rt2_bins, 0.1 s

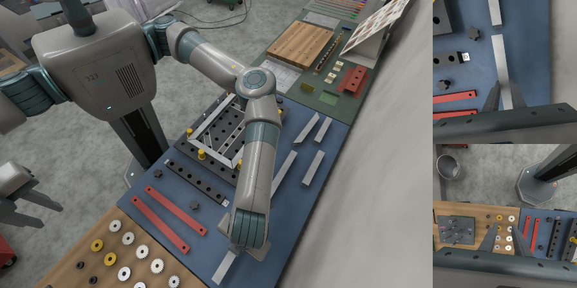R 426 -316 256, 0 1 -100, -24 97 1, 38. L 743 40 54, 0 0 -100, 95 30 0, 25. Base. Camera 771 -50 755, -44 30 -85, 60 80 -2

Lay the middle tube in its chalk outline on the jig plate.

0 128 128 128 128 128 128 180 117 136 142 128 128 128 230 128 128 128
